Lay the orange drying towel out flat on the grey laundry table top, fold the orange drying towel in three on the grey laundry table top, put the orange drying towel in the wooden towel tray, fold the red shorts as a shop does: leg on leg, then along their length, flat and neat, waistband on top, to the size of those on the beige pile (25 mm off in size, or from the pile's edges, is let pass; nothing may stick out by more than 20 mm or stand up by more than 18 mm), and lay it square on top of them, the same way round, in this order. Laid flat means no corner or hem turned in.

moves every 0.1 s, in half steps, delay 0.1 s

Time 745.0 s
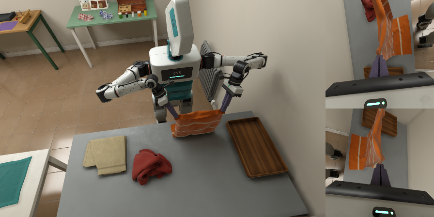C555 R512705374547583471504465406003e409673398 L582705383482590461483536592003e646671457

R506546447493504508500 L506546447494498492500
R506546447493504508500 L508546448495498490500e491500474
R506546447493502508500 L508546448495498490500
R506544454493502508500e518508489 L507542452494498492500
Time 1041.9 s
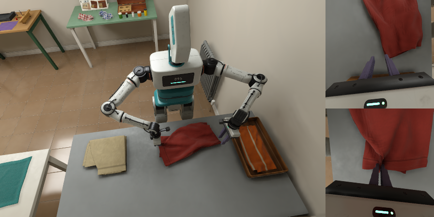C555 R482786366508600501510500400007e408699388 L588757359484598489486509599039e642688428

R503474492
R505458489
R505452489
R505454489
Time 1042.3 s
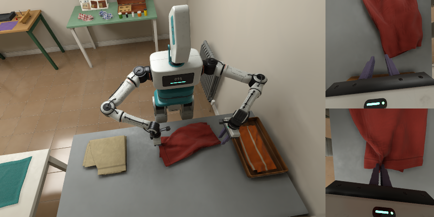C555 R483781364508600501510500400007e408697388 L588757359484598489486509599039e642688428

R505454491
R505466493
R502484496
hold
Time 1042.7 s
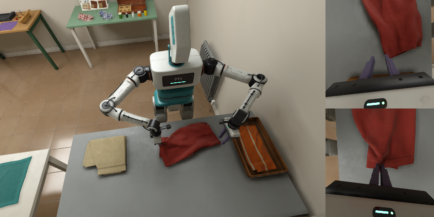C555 R484771362508600501510500400007e409694387 L588757359484598489486509599039e642688428

hold
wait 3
R500502500
hold
hold
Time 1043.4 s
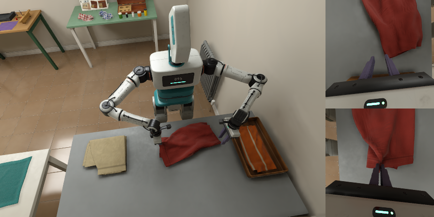C555 R484771362508600501510500400007e409694387 L588757359484598489486509599039e642688428

hold
R505474489496500499500
R513448479492498499500e509470491
R517438476490498501500
R515440476490498503500
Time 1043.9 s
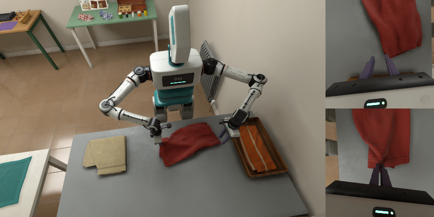C555 R485766360509600498510497401007e409691386 L588757359484598489486509599039e642688428

R515440476492498501500 L500500500
R515440474492498501500
R515440476490498501500
R517440476490498501500
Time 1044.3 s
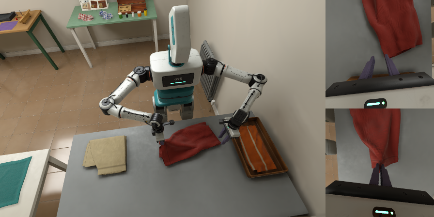C555 R489752354507599491512490401007e412685384 L588757359484598489486509599039e642688428

R524438469492500501500
R531436460492500503500
R534438458492500503500
R533438460492500503500e542462485
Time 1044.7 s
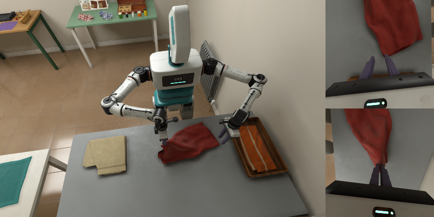C555 R494739348506599485513484402007e419679381 L588757359484598489486509599039e642688428

R533438460490502503500
R534436458490502501500
R534436458492500501500
R531442462492500501500
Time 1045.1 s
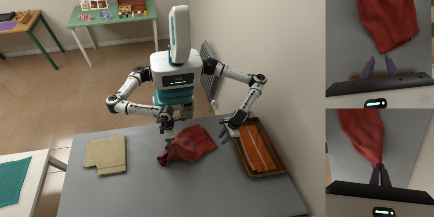C555 R502725339504597478512478403007e429671377 L588757359484598489486509599039e642688428

R521464476494500501500
hold
hold
R498500500
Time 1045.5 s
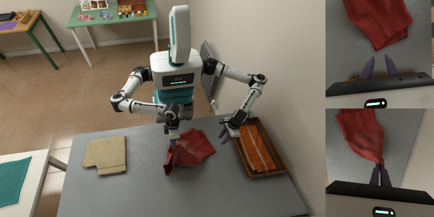C555 R506717333503597475513475404007e435667376 L589757359484598489486509599039e642688428

hold
hold
hold
R476510511500496500500
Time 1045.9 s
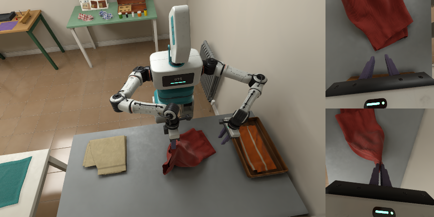C555 R506717333503597474513474404007e435667376 L588757359484598489486509599039e642688428

R453520524502490502500
R442524529504488502500
R444524527504490502500e445510519
R446526527504490502500e447510521
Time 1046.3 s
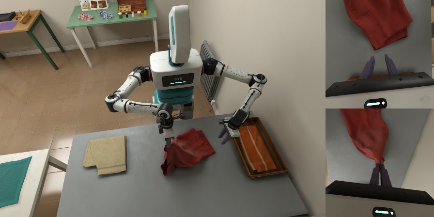C555 R496722338504597476520476405006e423670380 L588757359484598489486509599039e642688428

R446526527503488504500e447514523
R444526527503488504500e451518524
R451526522504488502500e459514523
R488540496502488502500
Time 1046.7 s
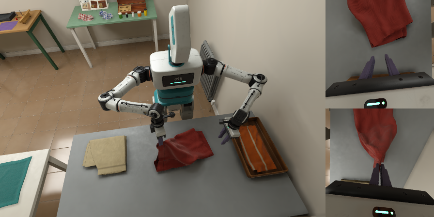C555 R486727343503597478527478406006e414673384 L588757359484598489486509599039e642688428

R528558469500484502500
R546566455498482502500
R546564454498484500500
R546564454496484499500
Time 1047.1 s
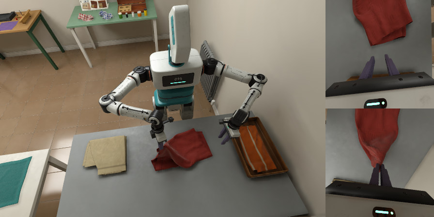C555 R490740337504598479540479411006e419680380 L589757359484598489486509599039e642688428

R548564454496484499500
R548566454496482499500
R548564454496482499500
R550560454494486497500e553526483
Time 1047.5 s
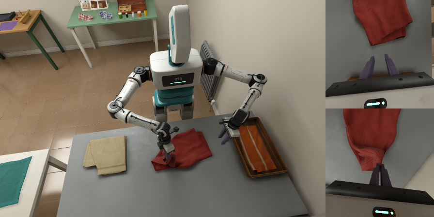C555 R499753329507597478549477416006e427685377 L588757359484598489486509599039e642688428

R554556455492488497500
R556552455492488499500
R556552455492488499500
R556554455492490497500
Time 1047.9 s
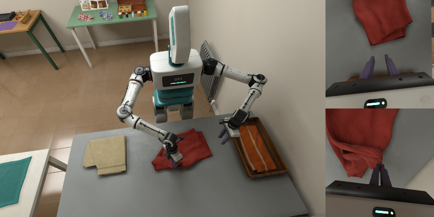C555 R510765319510596475558474422006e439692373 L588757359484598489486509599039e642688428

R556554453492490497500
R556552453494488497500
R552548458494490499500
R534530474494494499500
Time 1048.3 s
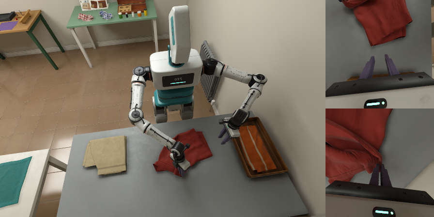C555 R522777309513595473564471429007e455699373 L588757359484598489486509599039e642688428

hold
hold
hold
hold
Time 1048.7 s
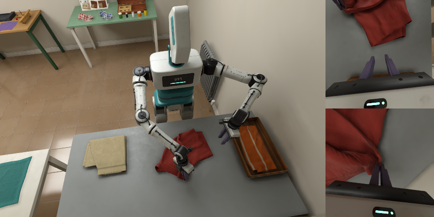C555 R526781306514595471566469431007e461702374 L588757359484598489486509599039e642688428

hold
R502498498
hold
hold
hold
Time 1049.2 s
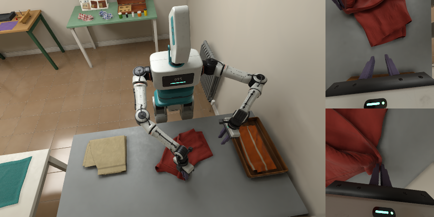C555 R526781306514595471565469431007e461702374 L588757359484598489486509599039e642688428

R500508498
R500512498500500500505
R502510500
hold
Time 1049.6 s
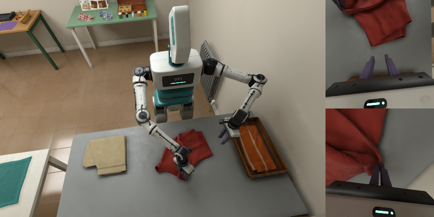C555 R526782305514595471565469431007e462703374 L588757359484598489486509599039e642688428

hold
R498500500500500500512
hold
R500500500500500500511
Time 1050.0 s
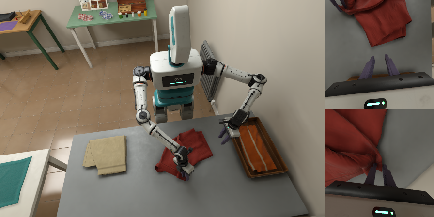C555 R526782305514595471565469431024e462703374 L588757359484598489486509599039e642688428

hold
R498496502500500500503
R491474505
R485448506e469466492
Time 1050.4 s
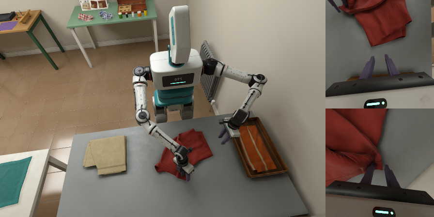C555 R526780306514595471566469431038e460702374 L589757359484598489486509599039e642688428

R483434508
R481440510502502500503
R470466512506514497500
R462490513509528495500
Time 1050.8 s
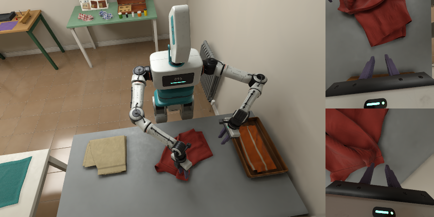C555 R522769307514595471564469430041e454695372 L588757359484598489486509599039e642688428

R460502515511534493500
R460504515511534493500
R458504515511534495500
R458504515513534496500
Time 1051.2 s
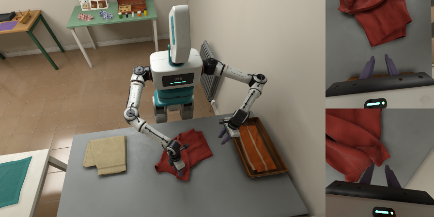C555 R513769311512596475543472414041e446695373 L588757359484598489486509599039e642688428

R458502515511534493500e469494502
R460502515511534493503
R460502515511534495500
R458504515513534496500
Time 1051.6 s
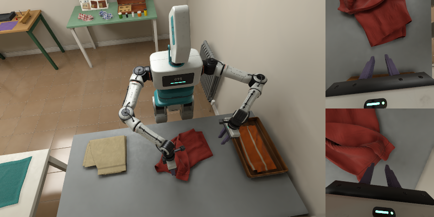C555 R502769314510598481514479403041e438695374 L588757359484598489486509599039e642688428

R458504515511534493500
R458502515511534493500
R460502515511534495500
R460502515511534495500
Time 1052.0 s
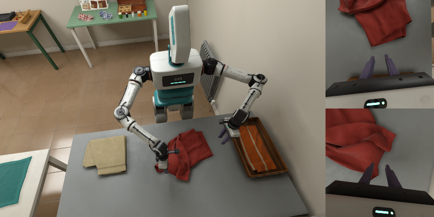C555 R494770317510598485491486401044e432695376 L588757359484598489486509599039e642688428

R458504515511534495500
R458504515511534493500
R460504515513534494500
R462502515511532495500
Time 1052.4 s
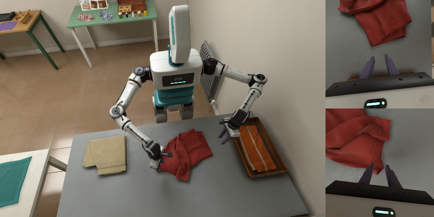C555 R485771321511599491465495407044e425696378 L588757359484598489486509599039e642688428

R477500509506520497500
Re494490501
hold
hold
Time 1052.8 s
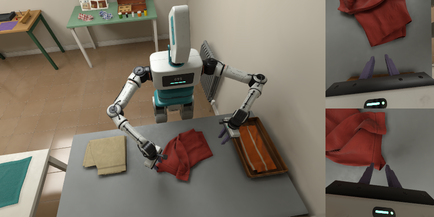C555 R481771322512599493453500411044e420696380 L588757359484598489486509599039e642688428

R500500502500484502503 L478502481499490504503
R499500504499470504505 L456506462497478506500
R499502504499464504500 L449510455497474506500e475500458
R499500504499464504506 L449508455497474508504
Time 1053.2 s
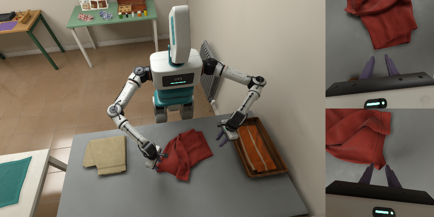C555 R481771323511599495467499406044e421696380 L582758354483598486476509597039e640689424

R499498504499464504500 L449506455497472508500
R499500504499464504500 L449508455497472508500
R499502504499464504500 L449508455497474508500
R499500504498464504503 L451508455497474508500
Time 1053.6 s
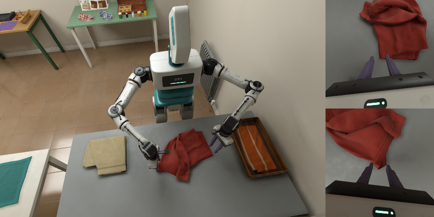C555 R481771324509600498498498400050e423696379 L570760343480596480453509588043e632691413

R499500504498466504500 L451508455497474508500
R499500504499466504500 L449508455495474507503
R499500504499464504500 L449508457495474507500
R499500504499464504503 L449508457497474508504
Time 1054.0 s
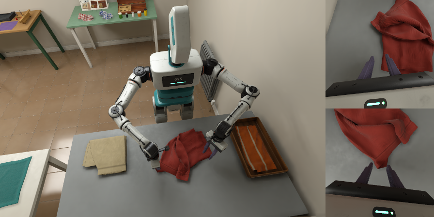C555 R481771325507600499525497403053e424696379 L559762333480594474436507577043e624693406

R499500504499466504500e506492497 L451506455497472506500e454504466
R499500504499466504500 L451508455497472506500e454500468
R499500504499464504500 L449508455497474508500
R499500504499464504503 L449508455497474508500
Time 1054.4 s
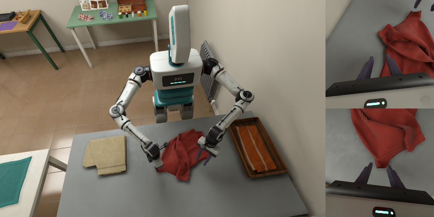C555 R481771325504600500547498412056e425695378 L549764325481593470423505564047e616694400

R501498504499466504500 L449506455495474507500
R501500506499466504500 L451508457495474507503
R499500506499464504500 L451508457497474508500
R499500504499466504500 L453506458497476506500
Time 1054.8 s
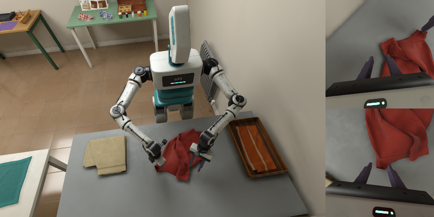C555 R481771327501600500569499427059e426695378 L538765315482591464412502547047e604696394

R500500502500480502500 L471504474498484504500
hold
R500500500
hold
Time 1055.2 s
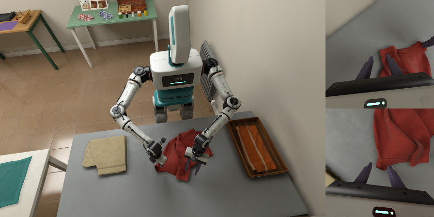C555 R481771327500600500577500437059e426694377 L533766310484591461407500538050e595697391

hold
L500500500
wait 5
R498500502
hold
R500500500
